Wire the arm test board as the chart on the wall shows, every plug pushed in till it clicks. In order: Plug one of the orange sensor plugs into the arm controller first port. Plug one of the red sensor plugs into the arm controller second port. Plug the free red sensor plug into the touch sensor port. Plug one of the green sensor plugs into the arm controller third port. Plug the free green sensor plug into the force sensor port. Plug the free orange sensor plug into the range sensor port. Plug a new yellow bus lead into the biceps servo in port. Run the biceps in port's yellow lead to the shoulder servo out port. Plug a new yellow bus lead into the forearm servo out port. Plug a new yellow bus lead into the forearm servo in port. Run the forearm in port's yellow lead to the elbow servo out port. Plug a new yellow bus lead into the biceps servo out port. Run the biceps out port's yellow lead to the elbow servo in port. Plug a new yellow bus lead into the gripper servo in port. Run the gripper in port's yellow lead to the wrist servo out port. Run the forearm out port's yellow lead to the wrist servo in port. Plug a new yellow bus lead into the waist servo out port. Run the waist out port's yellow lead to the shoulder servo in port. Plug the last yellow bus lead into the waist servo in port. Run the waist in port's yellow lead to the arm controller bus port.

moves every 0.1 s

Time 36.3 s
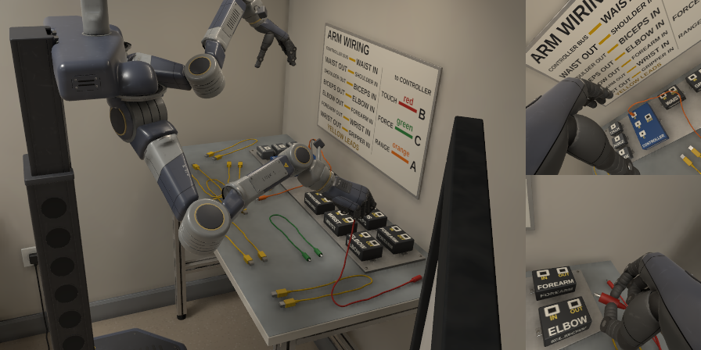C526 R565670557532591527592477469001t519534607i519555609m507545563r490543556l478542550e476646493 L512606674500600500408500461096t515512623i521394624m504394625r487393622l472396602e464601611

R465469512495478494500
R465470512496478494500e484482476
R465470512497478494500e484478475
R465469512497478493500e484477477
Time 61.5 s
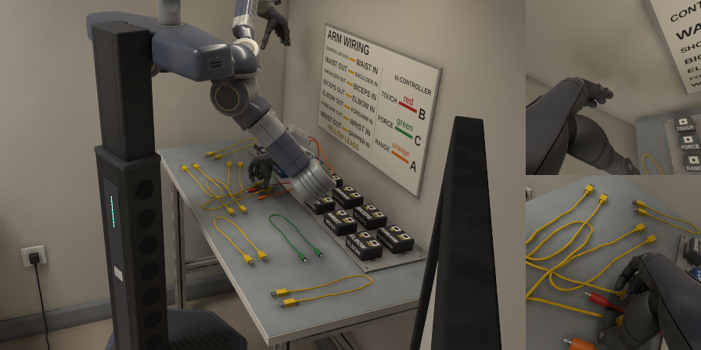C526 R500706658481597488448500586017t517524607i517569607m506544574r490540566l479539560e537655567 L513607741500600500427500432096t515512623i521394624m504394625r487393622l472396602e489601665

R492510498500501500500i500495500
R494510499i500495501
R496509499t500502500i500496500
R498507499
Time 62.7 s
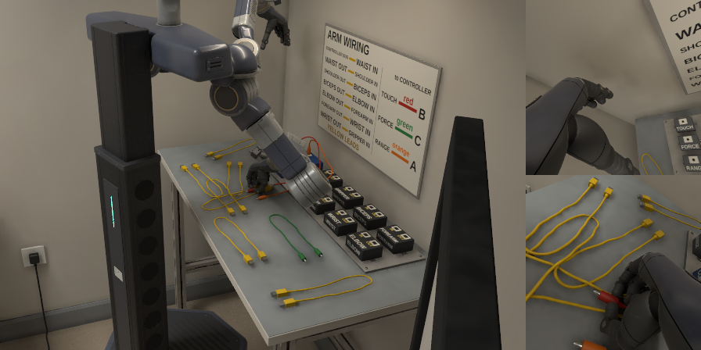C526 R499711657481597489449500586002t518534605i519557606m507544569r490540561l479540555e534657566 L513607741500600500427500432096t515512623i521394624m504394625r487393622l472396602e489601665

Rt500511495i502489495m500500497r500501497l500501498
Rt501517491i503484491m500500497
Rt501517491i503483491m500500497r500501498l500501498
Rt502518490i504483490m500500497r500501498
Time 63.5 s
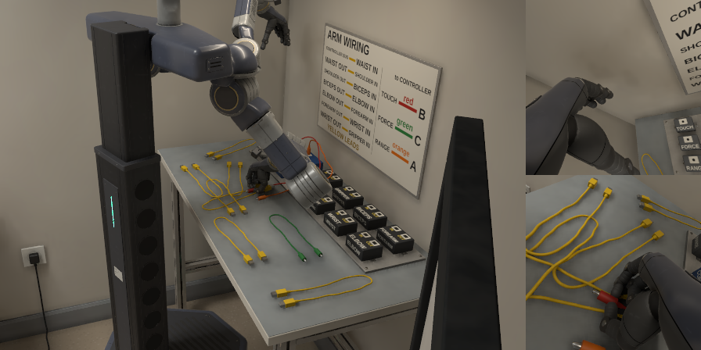C526 R499711657481597489449500586002t519534606i519556607m507545563r490542556l478542551e534657566 L513607741500600500427500432096t515512623i521394624m504394625r487393622l472396602e489601665

R498495499
R498486499
R498478500t501518490i503483489r500501499
R498477500t500514493i502487492m500500499
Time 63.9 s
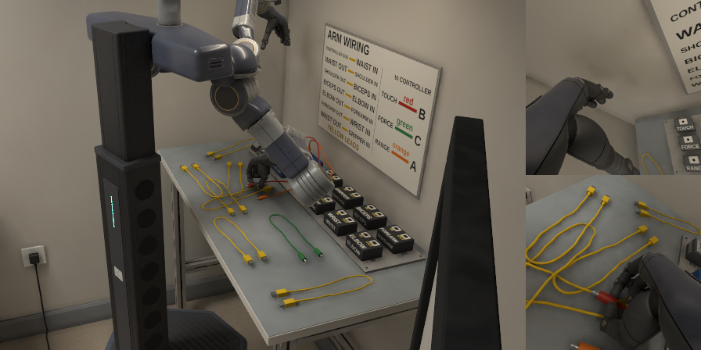C526 R499704657481597489449500586002t519534607i519556608m507545563r490543556l478542551e536655566 L513607741500600500427500432096t515512623i521394624m504394625r487393622l472396602e489601665

R498486500t499510495i501491495l500500499
R499495500t500510495
hold
Rl500500501
hold
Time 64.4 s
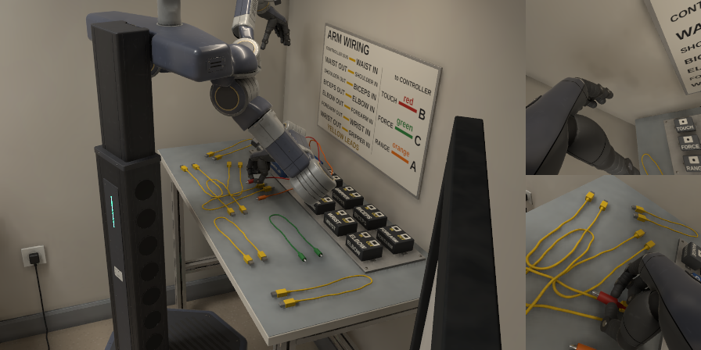C526 R499702657481597488449500586002t518534607i518556608m507545562r490543555l478542551e537655566 L513607741500600500427500432096t515512623i521394624m504394625r487393622l472396602e489601665

hold
hold
R499500500
hold
R499500500
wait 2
R499494500501500499500
R499488500501500497500
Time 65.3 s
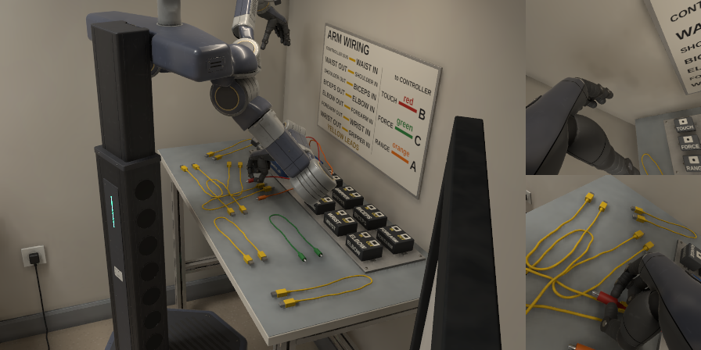C526 R499700657482598489449500586002t518534607i518556608m507545562r490543555l478542551e537654566 L513607741500600500427500432096t515512623i521394624m504394625r487393622l472396602e489601665

R500484500503500494500
R501483501505500491500
R501482501507500488500e506492497
R501481501509500486500
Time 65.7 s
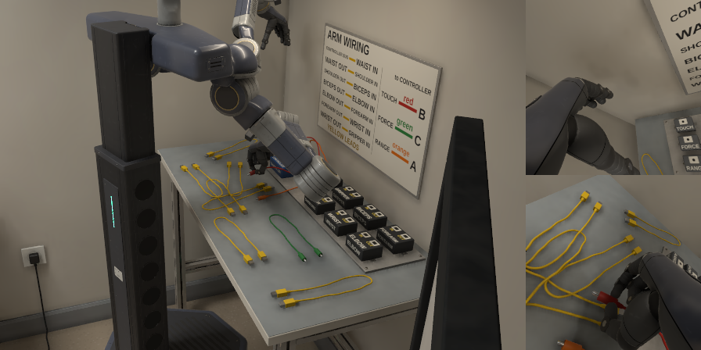C526 R500693658497600498449500586002t518534607i518556608m507545562r490543555l478542551e539652565 L513607741500600500427500432096t515512623i521394624m504394625r487393622l472396602e489601665

R502481502509500485500
R501481502509500486500
R500482501508500487500
R501483501507500488500
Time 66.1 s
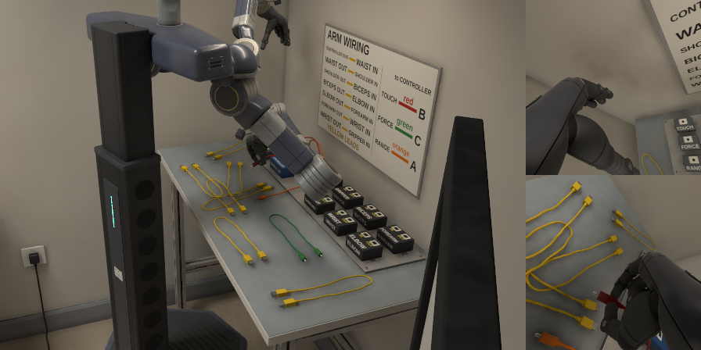C526 R502684659518598510449500586002t518534607i518556608m507545562r490543555l478542551e539651564 L513607741500600500427500432096t515512623i521394624m504394625r487393622l472396602e489601665

R500483501505500491500
R499485500504500494500
R499491500
R499497500500500499500
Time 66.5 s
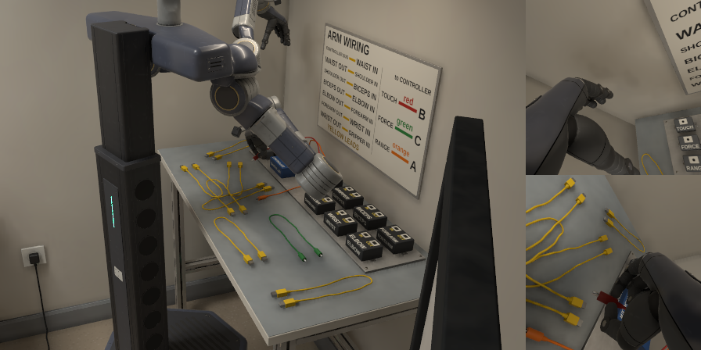C526 R503679660525596515449500586002t518534607i518556608m507545562r490543555l478542551e540650565 L513607741500600500427500432096t515512623i521394624m504394625r487393622l472396602e489601665

hold
hold
B500500501
B497495509
B493487524
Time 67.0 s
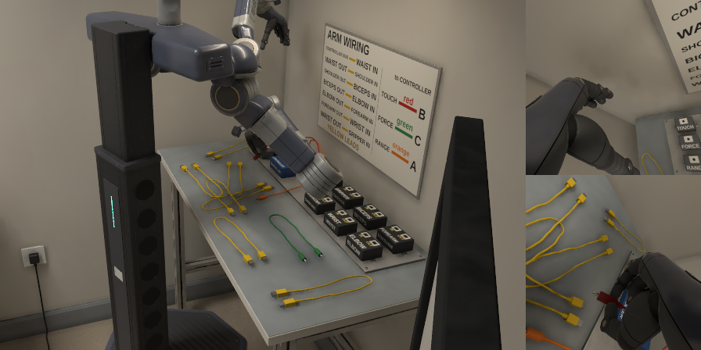C526 R502679660525596515448500586002t518534607i518556608m507545562r490543555l478542551e541650566 L512607741500600500427500431096t515512623i521394624m504394625r487393622l472396602e489601665

R499499498 B488478541
B485471553
B483466561
B483465564
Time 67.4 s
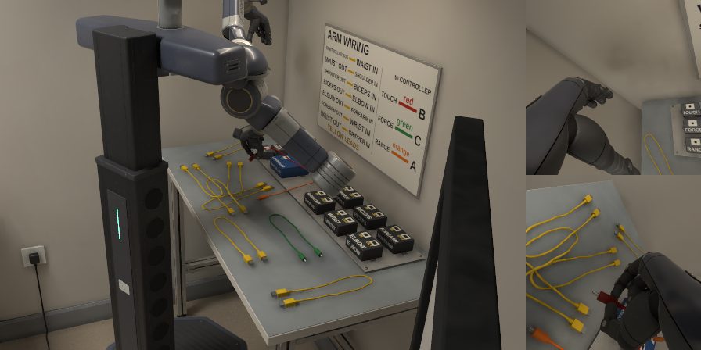C526 R498679656522596519436500577002t518534607i518556608m507545562r490543555l478542551e551650570 L495606738500600500439500421096t515512623i521394624m504394625r487393622l472396602e484601660

B483466563
B485470556
B488477544
B493486528
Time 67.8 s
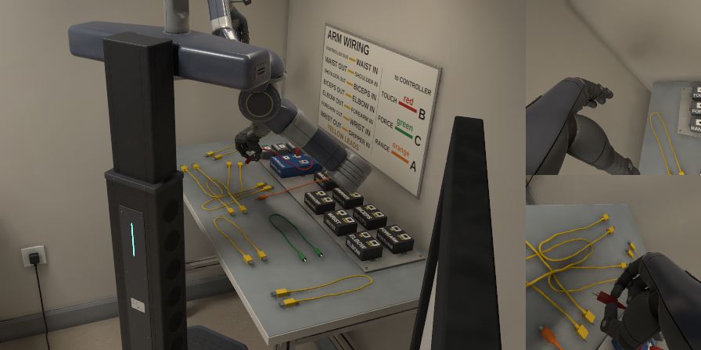C526 R495679652519596522424500565002t518534607i518556608m507545562r490543555l478542551e561650576 L479606732500600500453500412096t515512623i521394624m504394625r487393622l472396602e480601653

B497494511
hold
hold
hold
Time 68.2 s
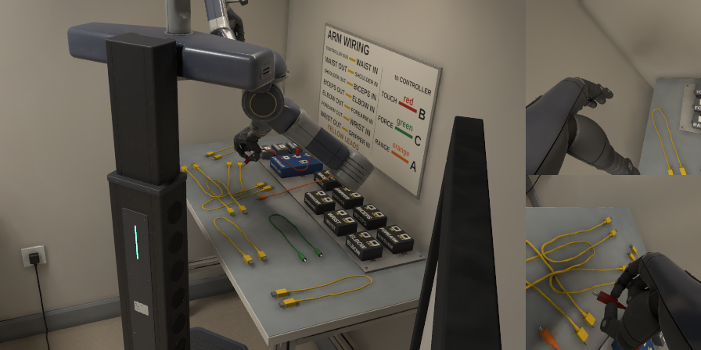C526 R495679653518596522423500563002t518534607i518556608m507545562r490543555l478542551e562650577 L476607733500600500455500411096t515512623i521394624m504394625r487393622l472396602e480601653

hold
hold
hold
hold
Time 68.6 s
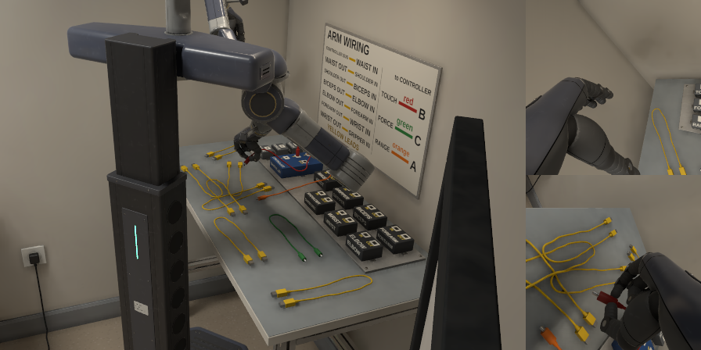C526 R495679652518596522423500563002t518534607i518556608m507545562r490543555l478542551e563650577 L476606732500600500455500411096t515512623i521394624m504394625r487393622l472396602e480601653

hold
R500493503502502499500
R503487507503503497500
R506482513504504497500
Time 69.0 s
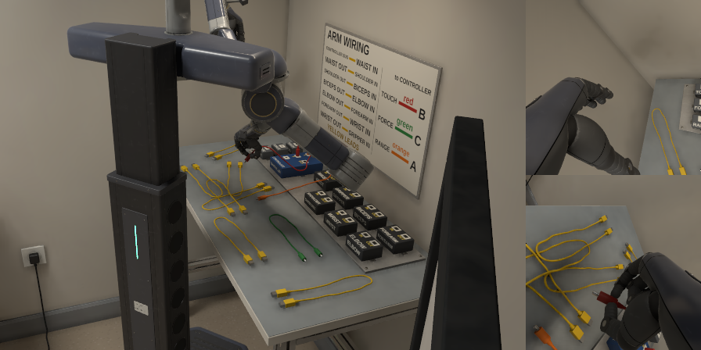C526 R496676654521595524424500565002t518534607i518556608m507545562r490543555l478542551e562650579 L476607732500600500455500411096t515512623i521394624m504394625r487393622l472396602e480601653

R509478521505505497500
R513475529508506499500
R517473534512507501500
R520472538514507501500t501511495i502490494m500500501
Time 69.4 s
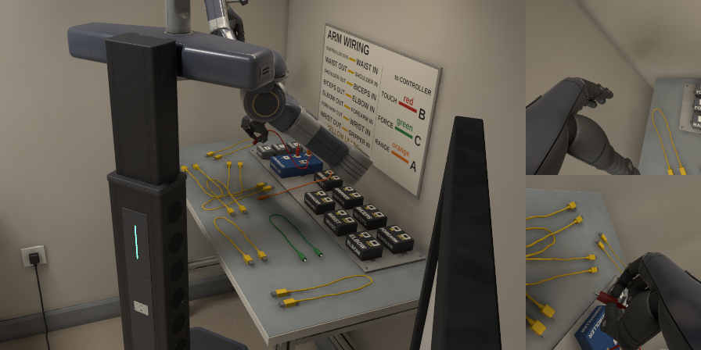C526 R502666667524591533430493571002t518534607i518556608m507545562r490543555l478542551e563650585 L476607732500600500455500411096t515512623i521394624m504394625r487393622l472396602e480601653

R522472542514508500500t502513493i503488492
R522473545513508500500t502515492i503486491e501495517
R522476547512509500500t501516491i503485490e500495520
R523479548512509498500t502518489i504483488e498496522
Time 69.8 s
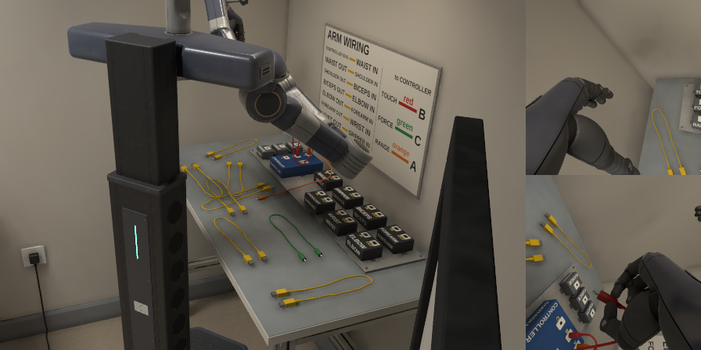C526 R513654687529584546440478577001t519534607i519556608m507545563r490543555l478542551e563648593 L476607732500600500455500411096t515512623i521394624m504394625r487393622l472396602e480601653

R523483548511509497500t502520488i504482487e497496523
R523487550510509496500e495495526
R524492551508510494500e493494529
R524500551506510492500e490494531
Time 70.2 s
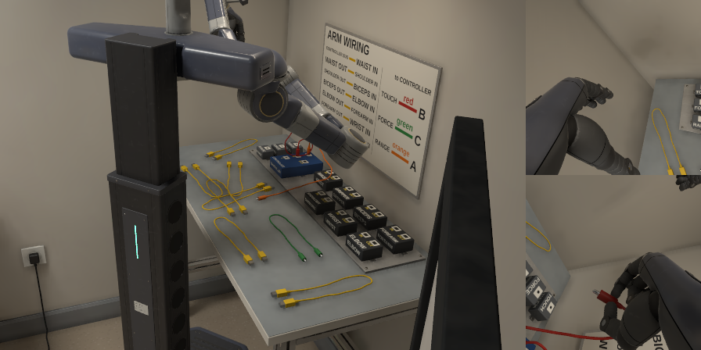C526 R525648709541575552450471581001t519534607i519556608m507545563r490543555l478542551e562645605 L476607732500600500455500411096t515512623i521394624m504394625r487393622l472396602e480601652

R523507551503510491500e488493532
R521518549499509490500e486491534
R519529545495508488500e483490534
R515540536491506487500e481491532
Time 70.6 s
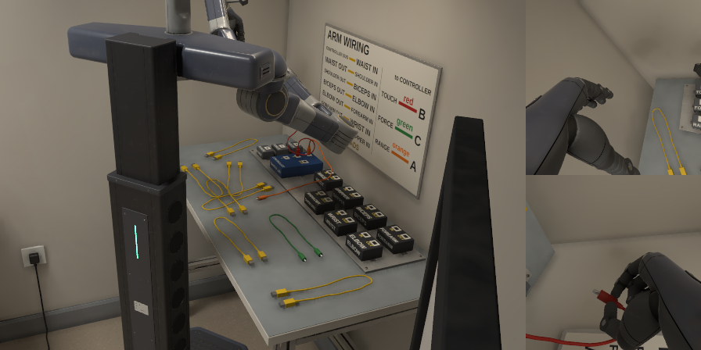C526 R536655731559568544458480588001t519534607i519556608m507545563r490543555l478542551e556641620 L476607732500600500455500411096t515512623i521394624m504394625r487393622l472396602e480601652

R511547528489505487500e479493529
R507548519490503490500e479499523
R504546512493502493500e481503515
R503542505496501497500
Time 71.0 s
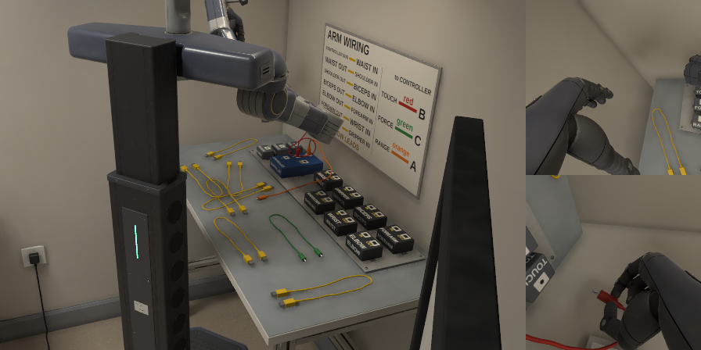C526 R541675740570564530461499592001t519534607i519556608m507545563r490543555l478542551e547639630 L476607732500600500455500411096t515512623i521394624m504394625r487393622l472396602e480601652

R502537502
R500531500t501518490i504483488
R499524499t501513493i503487491m500501499l501500499
R499513499t500509495i502491494
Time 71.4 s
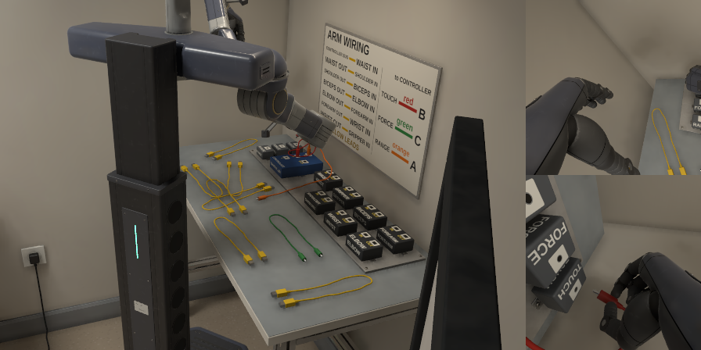C526 R541689741571565529462500592001t519534607i519556608m507545563r490543555l478542551e543644630 L476607732500600500455500411096t515512623i521394624m504394625r487393622l472396602e480601652

R499504499
hold
Rl500500501
hold
hold
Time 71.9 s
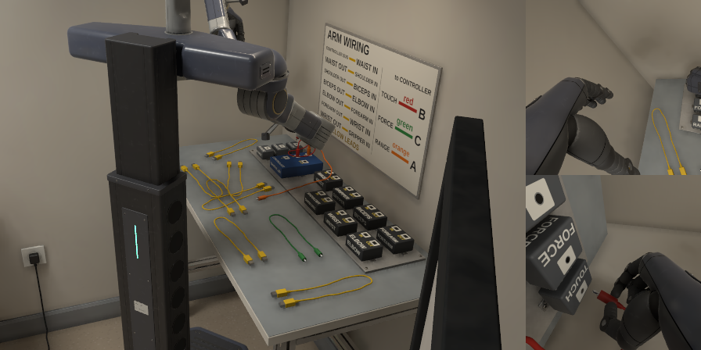C526 R541690741571565529461500592002t519534607i519556608m507546562r490543555l478542551e543644630 L476607732500600500455500411096t515512623i521394624m504394625r487393622l472396602e480601652

hold
R500498499
hold
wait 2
R502502500
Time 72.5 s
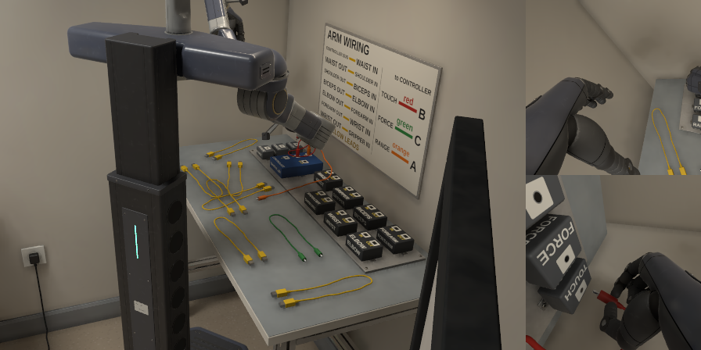C526 R541690741571565529461500592002t519534607i519556608m507546562r490543555l478542551e543644630 L476607732500600500455500411096t515512623i521394624m504394625r487393622l472396602e480601652

R505505501
R504506501
R501504500
R499504499
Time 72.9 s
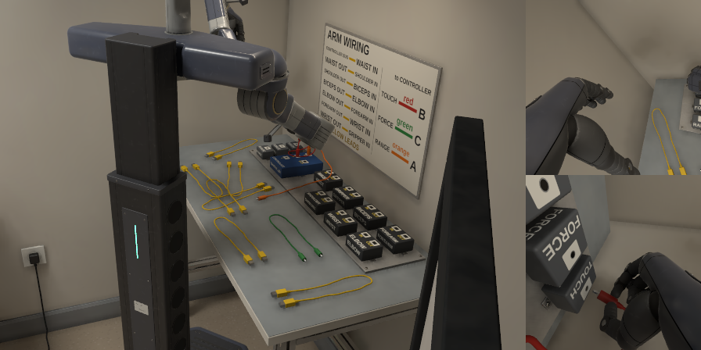C526 R543693742571564529461501592002t519534607i519556608m507546562r490543555l478542551e542644630 L476607732500600500455500411096t515512623i521394624m504394625r487393622l472396602e480601652

R498504499
R498504498
R498504498
R495503496t500510495i502489493m500499501
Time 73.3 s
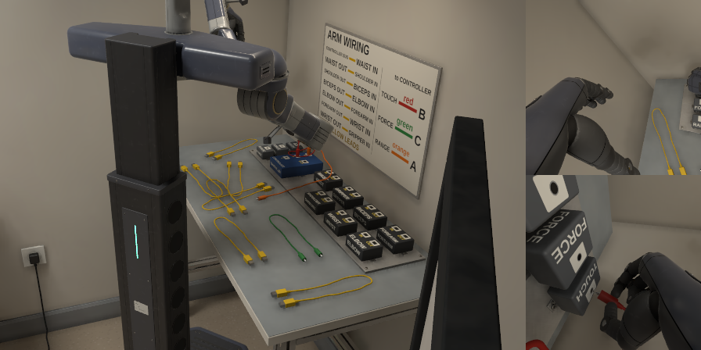C526 R543694742571564529461500592002t519534607i519556608m507546562r490543555l478542551e541645630 L476607732500600500455500411096t515512623i521394624m504394625r487393622l472396602e480601652

R491502495t501512494i503488492
R489502494t502514493i503486491
R490501494t502516491i503484489
R493501496t503518490i504483488
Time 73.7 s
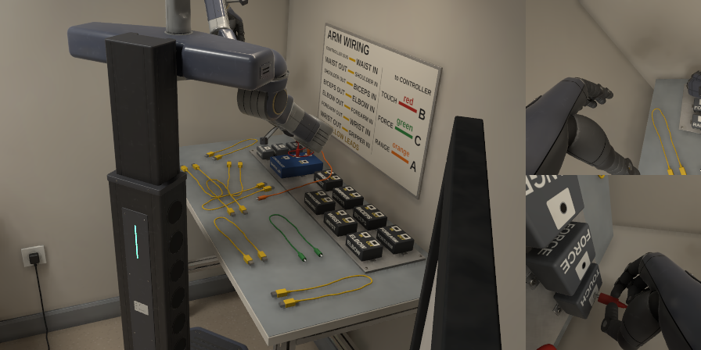C526 R540694740571564529461500592001t518534607i519556609m507545563r490543555l478542551e541646629 L476607732500600500455500411096t515512623i521394624m504394625r487393622l472396602e480601652

Rt503519489i504481486
hold
hold
R497502498
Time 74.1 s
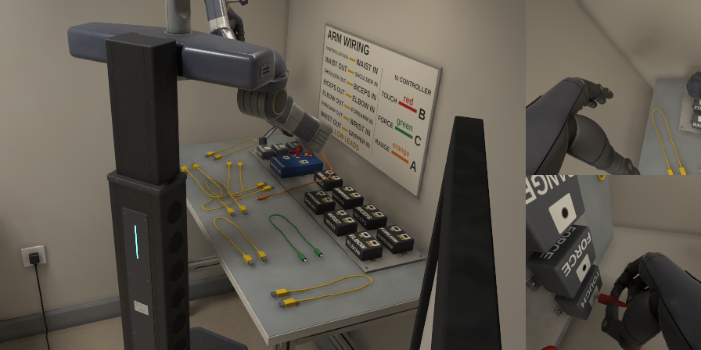C526 R539694740571564529461500592001t517534607i519556609m507545563r490543555l478542551e541647629 L476607732500600500455500411096t515512623i521394624m504394625r487393622l472396602e480601652

R496502497
R496503497
R497504497
R498506498
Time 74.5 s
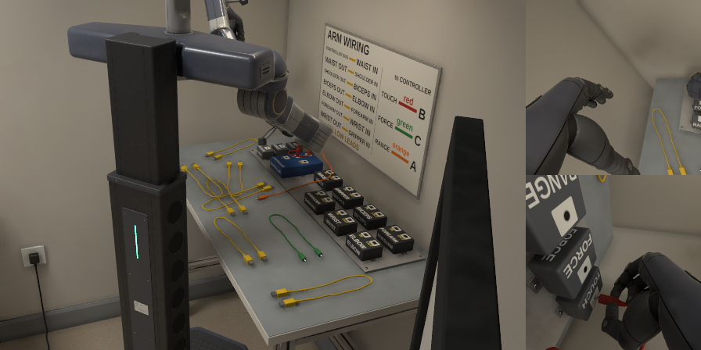C526 R539694740571564530461500592001t517535607i519556609m507545563r490543555l478542551e541647629 L476607732500600500455500411096t515512623i521394624m504394625r487393622l472396602e480601652

R498508498499500500500
R498509497
R498509497
R499510497
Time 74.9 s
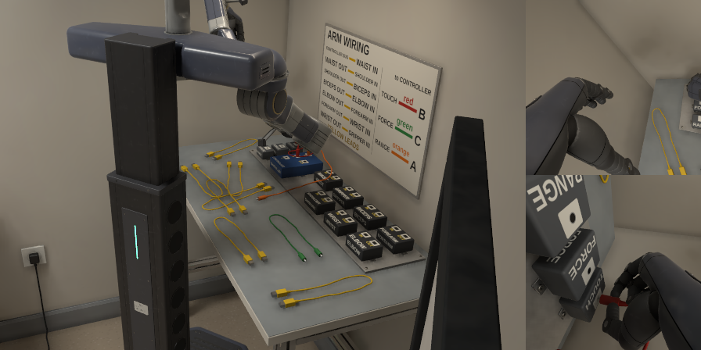C526 R538695740571564530461500592001t516535606i519557609m507545563r490543555l478542551e540647629 L476606732500600500455500411096t515512623i521394624m504394625r487393622l472396602e480601652

R500510497
R500510497t504520488i504481486
R500511497
hold
